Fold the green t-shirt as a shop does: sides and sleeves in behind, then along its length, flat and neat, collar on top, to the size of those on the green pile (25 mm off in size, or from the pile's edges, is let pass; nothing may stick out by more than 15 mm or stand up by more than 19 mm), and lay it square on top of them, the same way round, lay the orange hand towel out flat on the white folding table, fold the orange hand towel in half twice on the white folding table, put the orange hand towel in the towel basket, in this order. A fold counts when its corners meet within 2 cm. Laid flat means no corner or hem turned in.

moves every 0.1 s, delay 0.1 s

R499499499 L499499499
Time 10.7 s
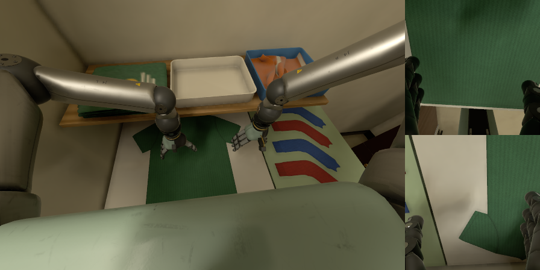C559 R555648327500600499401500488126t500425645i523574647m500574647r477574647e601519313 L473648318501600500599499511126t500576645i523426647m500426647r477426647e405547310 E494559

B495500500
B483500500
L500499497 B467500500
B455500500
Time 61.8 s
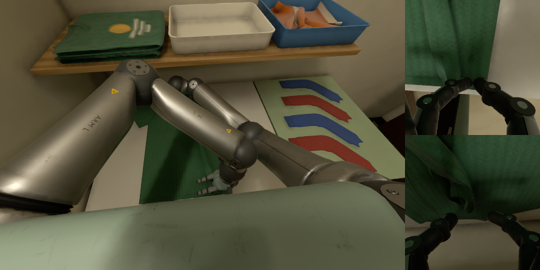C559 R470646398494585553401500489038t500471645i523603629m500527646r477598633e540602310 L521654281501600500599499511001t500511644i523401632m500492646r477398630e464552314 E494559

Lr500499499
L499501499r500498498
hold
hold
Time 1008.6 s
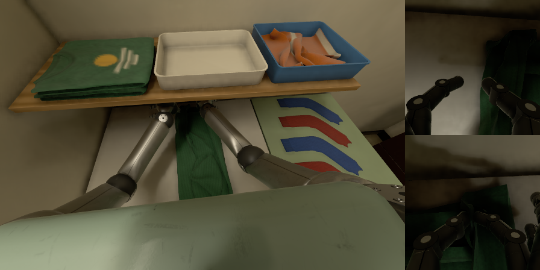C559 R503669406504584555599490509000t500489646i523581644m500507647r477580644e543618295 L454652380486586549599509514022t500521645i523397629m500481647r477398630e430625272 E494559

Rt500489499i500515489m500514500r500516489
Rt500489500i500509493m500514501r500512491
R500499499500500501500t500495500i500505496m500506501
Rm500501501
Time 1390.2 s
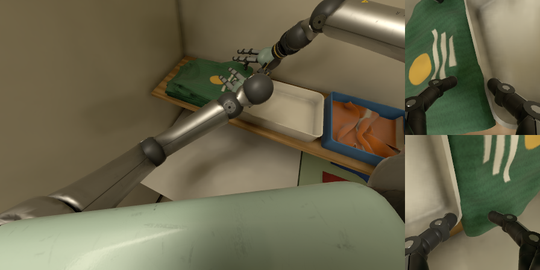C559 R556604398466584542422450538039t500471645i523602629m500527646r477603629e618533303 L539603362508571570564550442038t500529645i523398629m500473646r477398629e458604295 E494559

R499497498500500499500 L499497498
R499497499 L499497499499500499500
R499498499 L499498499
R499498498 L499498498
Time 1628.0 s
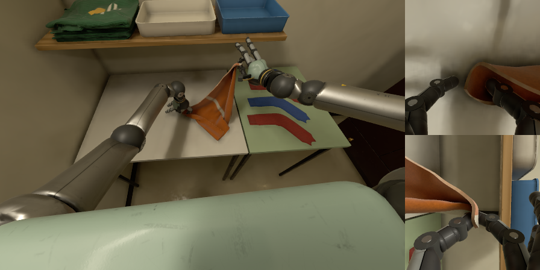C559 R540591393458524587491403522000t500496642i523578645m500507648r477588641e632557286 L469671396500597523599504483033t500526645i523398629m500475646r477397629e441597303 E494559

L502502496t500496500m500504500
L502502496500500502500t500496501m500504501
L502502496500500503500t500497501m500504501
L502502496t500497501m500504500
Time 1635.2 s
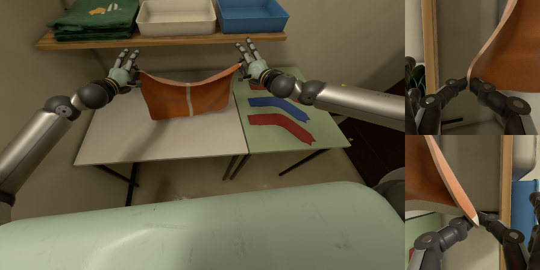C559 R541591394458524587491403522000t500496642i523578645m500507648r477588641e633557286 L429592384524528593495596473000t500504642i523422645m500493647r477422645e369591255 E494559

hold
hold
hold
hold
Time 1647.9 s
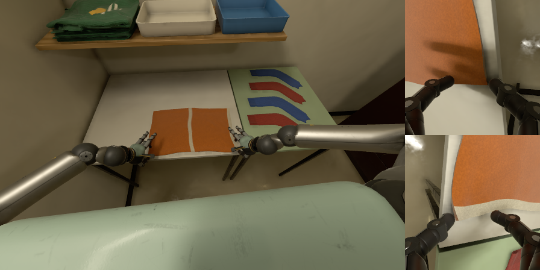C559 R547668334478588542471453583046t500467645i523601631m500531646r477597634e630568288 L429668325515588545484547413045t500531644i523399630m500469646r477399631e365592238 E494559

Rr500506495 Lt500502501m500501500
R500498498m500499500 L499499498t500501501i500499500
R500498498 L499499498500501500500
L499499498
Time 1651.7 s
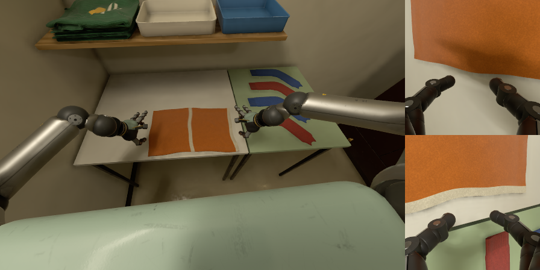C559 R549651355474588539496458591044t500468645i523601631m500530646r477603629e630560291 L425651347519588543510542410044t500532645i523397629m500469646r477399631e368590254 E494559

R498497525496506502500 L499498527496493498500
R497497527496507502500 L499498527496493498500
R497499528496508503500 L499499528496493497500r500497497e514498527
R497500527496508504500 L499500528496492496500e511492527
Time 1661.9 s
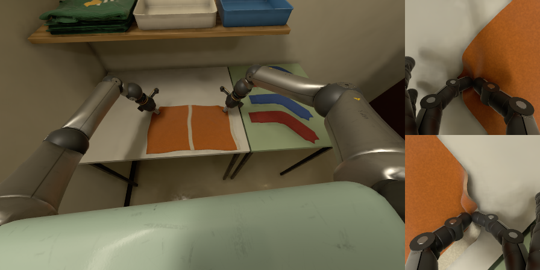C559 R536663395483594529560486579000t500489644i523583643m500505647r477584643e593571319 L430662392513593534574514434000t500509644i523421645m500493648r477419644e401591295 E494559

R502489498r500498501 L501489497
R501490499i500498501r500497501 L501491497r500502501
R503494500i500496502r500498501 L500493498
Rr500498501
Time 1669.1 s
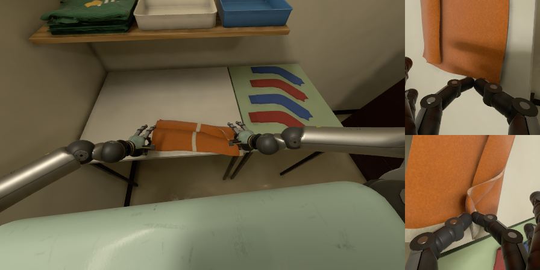C559 R542657338475580554481441579000t500491643i523579645m500504647r477578645e632567284 L433656332517580558493559420000t500511643i523417642m500495646r477416642e362584242 E494559

R501506492 L501507493t500503501i500485489m500498501
R501502497 Lt500501501
Lm500501500
Lt500499501
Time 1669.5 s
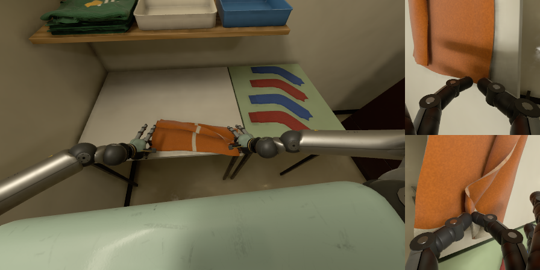C559 R543659336476581553480442579000t500491643i523579645m500504647r477578645e632568284 L433659330516582556492557418004t500515644i523400631m500494647r477398630e362585242 E494559

L500499499m500502500
Lt500498501
Lt500497500
Lt500496500
L500499500t500496500
Lt500496500m500501499
Lt500496500
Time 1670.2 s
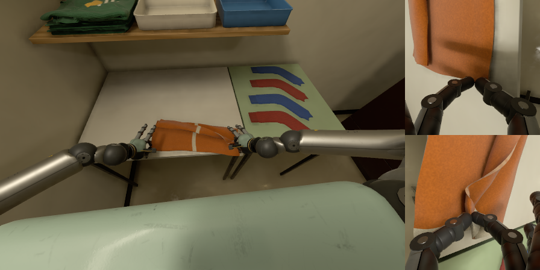C559 R543659336476581553480442579000t500491643i523579645m500504647r477578645e632568284 L433659330516582556492557418000t500512645i523400631m500495647r477398630e362585242 E494559

L500500499t500495500
Rt500525485i500502499m500460467r500502499 Lt500501500i500497497m500495500
Rt500506495i500511494m500484487r500511494 Lt500506500m500492500
Rt500483501i500514492m500516498r500516491 Lt500510500m500490500
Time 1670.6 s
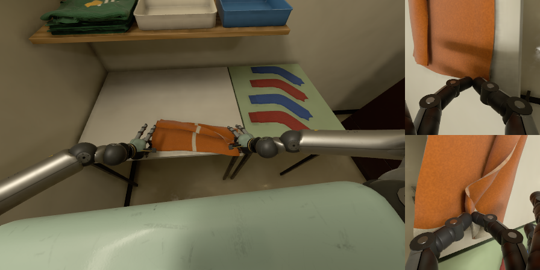C559 R543659336476581553480442579000t500491643i523580645m500505647r477578645e632568284 L433659330516582556492557418000t500509645i523400631m500492647r477398630e362585242 E494559

Rt500475502i500519487m500527500r500519488 Lt500512500i500496497m500488500
Rt500472503i500515488m500530500r500517489 Lt500513500m500488500
Rt500481501m500521501 Lt500513500i500497497m500488500
Rt500492500i500506495m500508500 Lt500513500i500499499m500488500
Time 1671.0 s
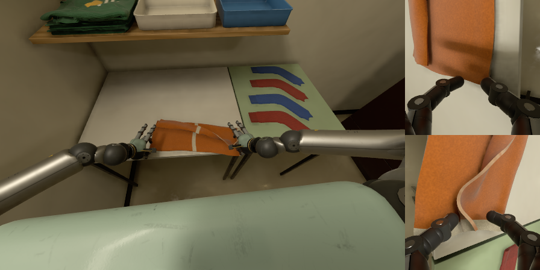C559 R543659336476581553480442579048t500467645i523600631m500533647r477600631e632568284 L433659330516582556492557418028t500524645i523397629m500478647r477398630e362585242 E494559

Ri500502498 Lt500511500m500489500
Rt500501500i500501500m500498500r500501499
hold
Rm500499500
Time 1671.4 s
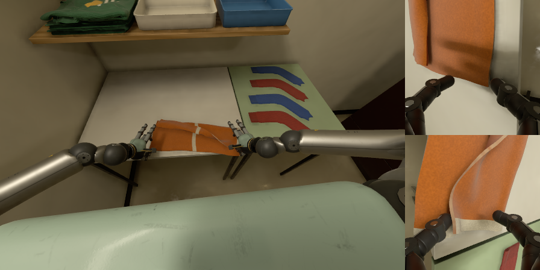C559 R543659336476581553480442579051t500465645i523603629m500533646r477602629e632568284 L433659330516582556492557418048t500534645i523397629m500468647r477398630e362585242 E494559

hold
hold
hold
R502492497 L501492500501499499500
R504484496501499501500 L501484501502498499500
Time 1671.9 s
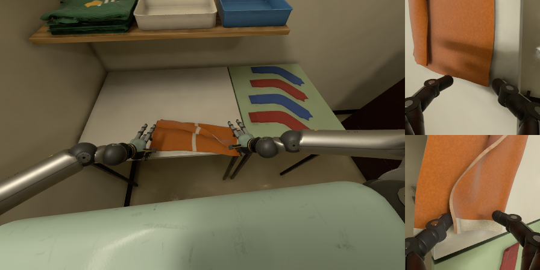C559 R543659335476581553480442579050t500465645i523602630m500533646r477602629e632568284 L433659330516582556492557418050t500534645i523397629m500467647r477398630e362585242 E494559

R505481496501498502500 L502480502502497499500
R506481497501498502500 L504480503502497498500
R506480500501499502500 L505481504503496498500
R507481502501499503500 L505481506503496499500
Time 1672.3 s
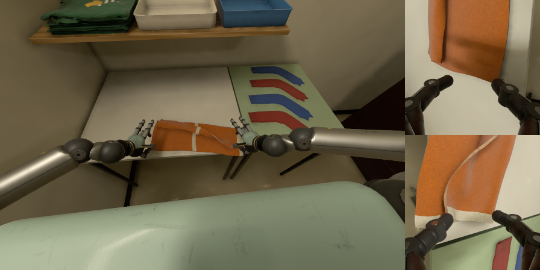C559 R545650335472580554480441578050t500465645i523602630m500533646r477602629e636563278 L434650332515579560498561420050t500534645i523397629m500467647r477398630e361583243 E494559

R507482505501498503500 L507480508503496499500
R508482509501497503500 L508481510503495499500e505504516
R508483513501498503500 L509483512503495499500
R508484516501498503500 L510483513503495500500
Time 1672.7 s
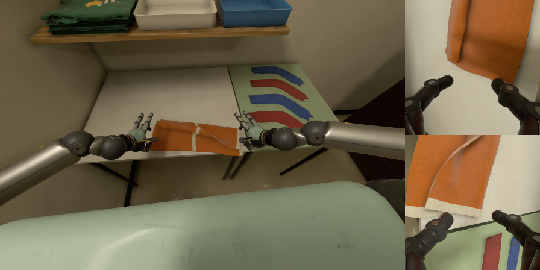C559 R548643338467578554480439577050t500465645i523602630m500533646r477602629e639559273 L437643336513576563504563423050t500534645i523397629m500467647r477398630e362584247 E494559

R508486518501498503500 L510485514502496500500
R508487519501498503500 L510487514502496500500
R507489520501498502500 L510489513502496500500
R505492518501499502500 L509490512502497500500
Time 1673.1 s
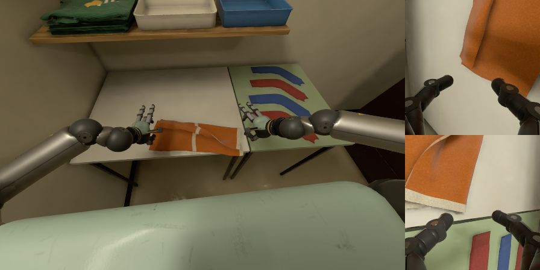C559 R552637347462575554480437575050t500465645i523602630m500533646r477602629e640556271 L442636343509574567509566426050t500534645i523397629m500467647r477398630e368589258 E494559

R503495511 L505494508501498500500
hold
hold
hold
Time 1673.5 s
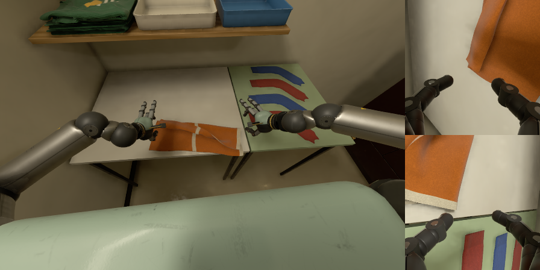C559 R552636350461575554481436575050t500465645i523602630m500533646r477602629e640556271 L443635345507573568511567426050t500534645i523397629m500467647r477398630e370591261 E494559

R499499499
hold
E493499
E474497
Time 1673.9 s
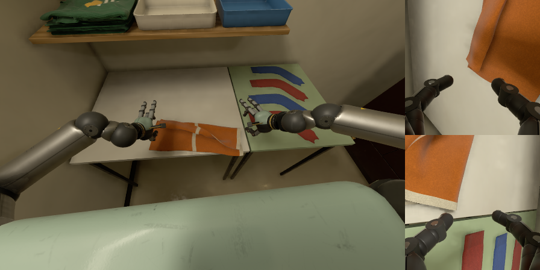C559 R552636350461575554481436575050t500465645i523602630m500533646r477602629e640556272 L443635345507573568511567426050t500534645i523397629m500467647r477398630e370591260 E493559

E444493
E412488
E382484
E361482
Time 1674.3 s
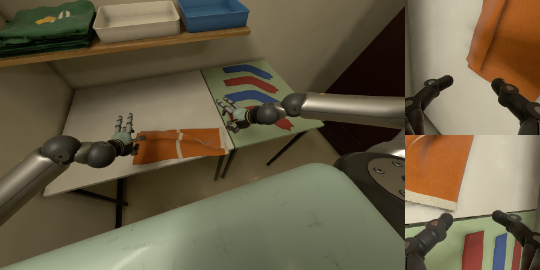C557 R521637359449575542463436567050t500465645i523602630m500533646r477602629e626556305 L417635327490573567529567431050t500534645i523397629m500467647r477398630e367591227 E479557

E349480
E347480
E355481
E374484
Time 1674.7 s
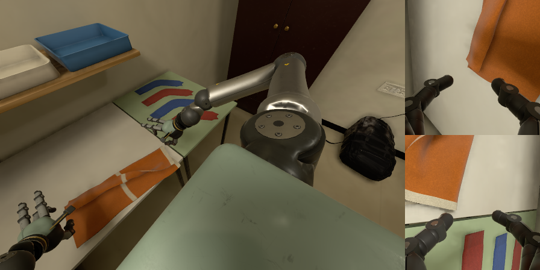C552 R441638345434575503430436531050t500465645i523602630m500533646r477602629e557558365 L377637257452573548564567462050t500534645i523397629m500467647r477398630e397593148 E442552

E401487
E435492
hold
L501499500
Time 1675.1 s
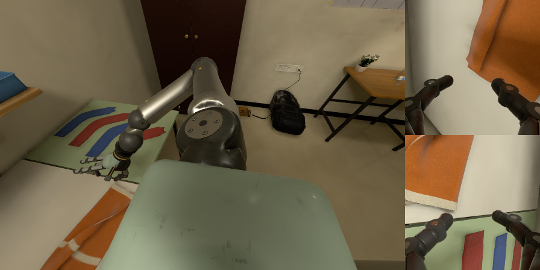C549 R400639311438575476423436500050t500465645i523602630m500533646r477602629e498559376 L377638205436573524574567492050t500534645i523397629m500467647r477398630e440594113 E418549

hold
hold
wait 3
E508500
E528501
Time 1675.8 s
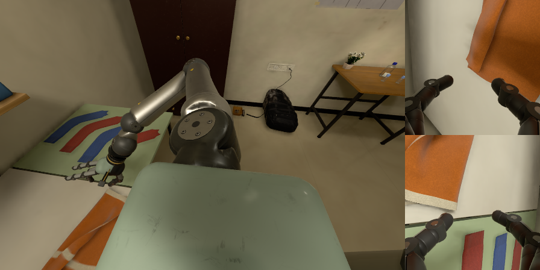C549 R398639309439575475423436498050t500465645i523602630m500533646r477602629e494559376 L378638202436573523574567494050t500534645i523397629m500467647r477398630e443594111 E417549

E557502
E588504
E617506
E639507
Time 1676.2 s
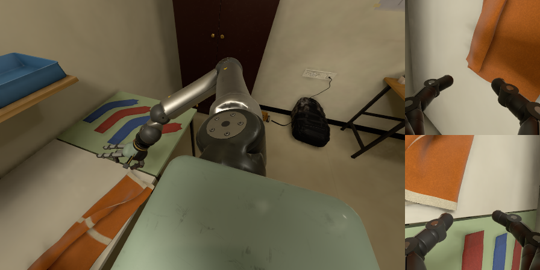C550 R428639337434575496427436523050t500465645i523602630m500533646r477602629e541559370 L375637242446573542568567470050t500534645i523397629m500467647r477398630e407594136 E436550

E653507
E657507
E652507
E638507
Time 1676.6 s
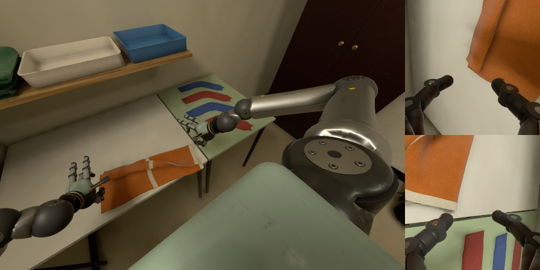C551 R509638359445575538457436564050t500465645i523602630m500533646r477602629e618558315 L409637317484573566535567434050t500534645i523397629m500467647r477398630e369593214 E474551

E615506
E586504
E552502
hold
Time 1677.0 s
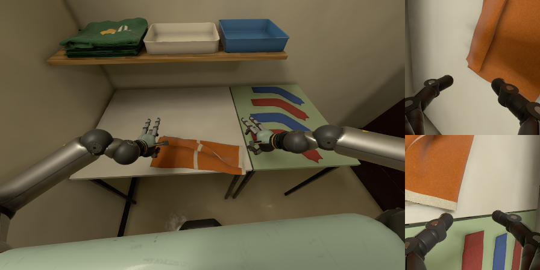C553 R559638345464575556485436576050t500465645i523602630m500533646r477602629e642558262 L450636346511573567507567426050t500534645i523397629m500467647r477398630e372593267 E497553

hold
hold
hold
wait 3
B498497501
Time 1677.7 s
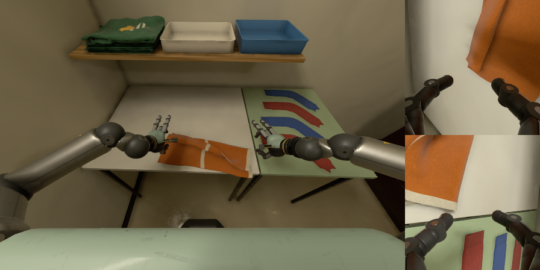C553 R565638342467575558489436576050t500465645i523602630m500533646r477602629e643558254 L456636349515573566502567426050t500534645i523397629m500467647r477398630e374593274 E500553

B493492504
B488485508
B482478511
B478471514
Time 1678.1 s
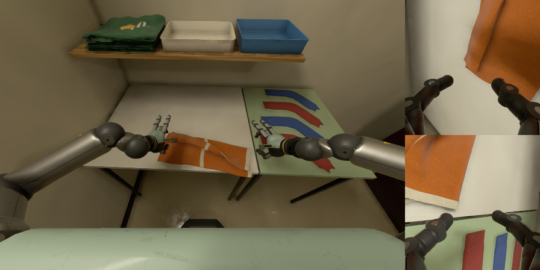C553 R565638341468575558489436576050t500465645i523602630m500533646r477602629e645558252 L456637348515573566503567426050t500534645i523397629m500467647r477398630e376592271 E500553

B473465517
B470461519
B466457521
B463452524
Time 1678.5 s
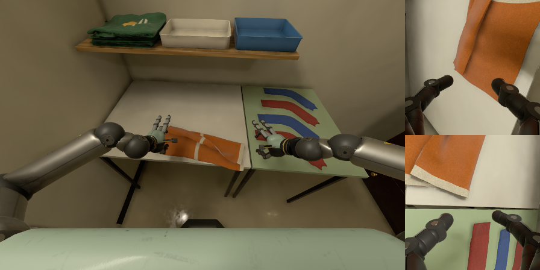C553 R565638342468575558489436576050t500465645i523602630m500533646r477602629e646558253 L456636349515573566503567426050t500534645i523397629m500467647r477398630e377592270 E500553

B461449525
B459446526
B458445527
B458444528
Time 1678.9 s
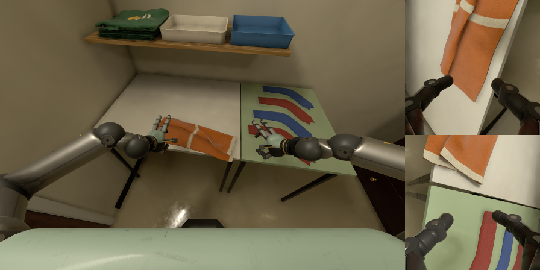C553 R565638342467575558489436576050t500465645i523602630m500533646r477602629e646558253 L456636349515573566503567426050t500534645i523397629m500467647r477398630e377592270 E500553

B457444528
B458445527
B460447526
B461449525
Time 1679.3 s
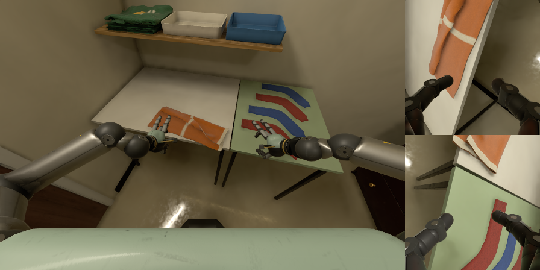C553 R565638342467575558489436576050t500465645i523602630m500533646r477602629e643558254 L456636349515573566502567426050t500534645i523397629m500467647r477398630e374593274 E500553

B464453523
B467457521
B470461520
B474467517
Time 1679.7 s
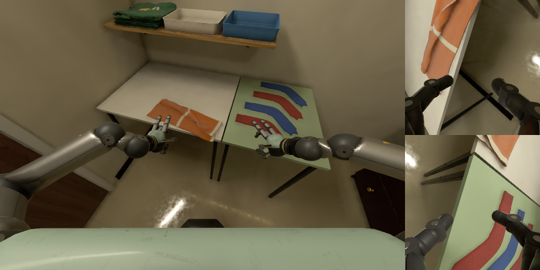C553 R565638342467575558489436576050t500465645i523602630m500533646r477602629e644558254 L456636349515573566502567426050t500534645i523397629m500467647r477398630e375593271 E500553

B479473513
B483479510
B488485508
B494492504
